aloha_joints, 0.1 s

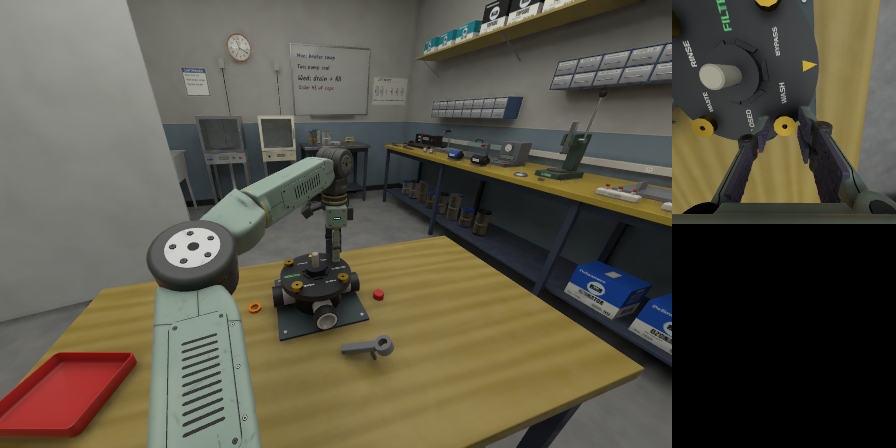R joints -6 117 90 67 65 100 -134, 740 -300 117, 0 -1 -100, 95 -32 0, 35. Torso joints 566. Base. Camera 238 -43 469, 80 -42 -43, -46 -89 0
[-0.106, 2.035, 1.575, 1.161, 1.135, 1.742, -2.340, 0.30, 0.566, 0.000, 0.000, 0.000]

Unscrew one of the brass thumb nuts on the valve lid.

[-0.102, 2.002, 1.528, 1.157, 1.182, 1.774, -1.842, 0.30, 0.566, 0.000, 0.000, 0.000]
